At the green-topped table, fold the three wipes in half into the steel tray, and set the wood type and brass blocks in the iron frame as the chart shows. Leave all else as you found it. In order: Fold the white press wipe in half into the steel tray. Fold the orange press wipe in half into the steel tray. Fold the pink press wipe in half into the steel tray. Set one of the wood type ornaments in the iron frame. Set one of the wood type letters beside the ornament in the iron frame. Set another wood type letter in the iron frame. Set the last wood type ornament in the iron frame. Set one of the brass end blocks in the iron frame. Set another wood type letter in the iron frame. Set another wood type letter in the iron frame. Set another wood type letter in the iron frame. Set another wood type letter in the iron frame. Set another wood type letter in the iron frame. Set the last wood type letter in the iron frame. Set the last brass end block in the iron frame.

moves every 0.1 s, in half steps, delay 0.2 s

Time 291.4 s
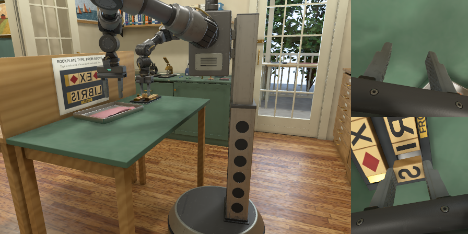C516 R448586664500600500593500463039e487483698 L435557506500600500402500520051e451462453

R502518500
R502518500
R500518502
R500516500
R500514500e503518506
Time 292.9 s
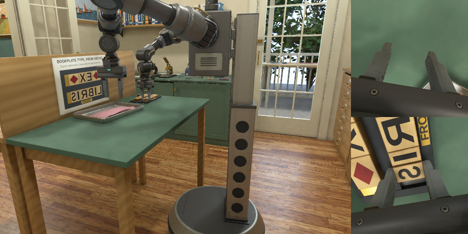C516 R449594665500600500593500463039e487491698 L435557506500600500402500520051e451462453

R502502500
R500502500
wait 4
R500500500500500500510
hold
hold
hold
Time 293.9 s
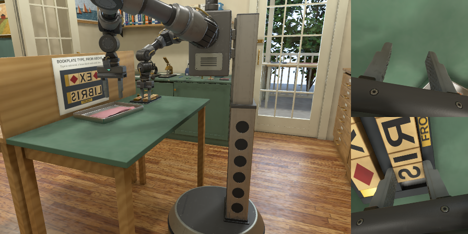C516 R449594665500600500593500463039e487491698 L435557506500600500402500520051e451462453

hold
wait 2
R500490500
R500478502
R499462504498502500500
R497456510496508503500
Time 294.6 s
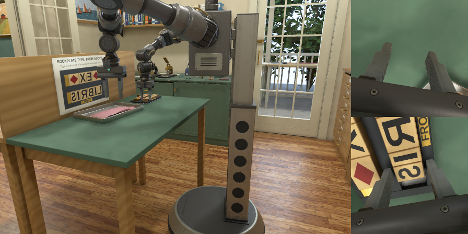C516 R449593665500600500593500463049e487490699 L435557506500600500402500520051e451462453

R490464530492518503500
R483480551491530505500
R476492564489538506500
R475498566487540508503
R475502568487540510500
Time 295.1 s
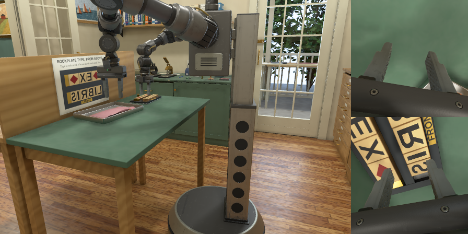C516 R446586672497600495587500450049e492487703 L435557506500600500402500520051e451462453

R477502568489540510500
R475500568489540512500
R475500566489538512500
R473500568492540513500
R473500568494540513500
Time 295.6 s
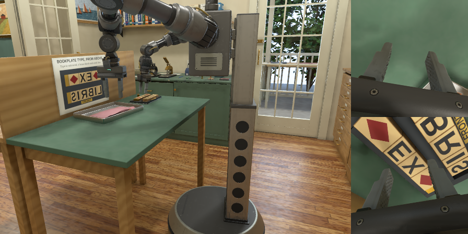C516 R440586690485598487563500423052e504491711 L435557506500600500402500520051e451462453

R475500568494540513500
R475500568494538513503
R475500570494538515500
R475502566496538515500
R477500558498532512500e511508507
